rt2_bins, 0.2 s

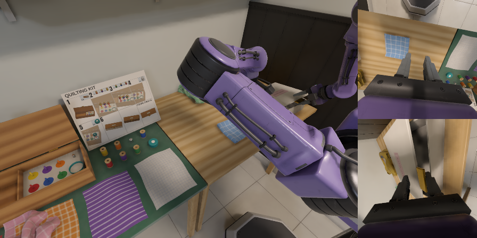R 420 -441 127, 71 -3 -70, -70 2 -71, 42. L 438 39 255, 0 0 -100, 0 100 0, 34. Base. Camera 84 541 717, 64 -38 -67, -53 -85 -2

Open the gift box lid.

0 134 128 148 128 133 128 140 128 128 128 128 128 128 163 128 128 128
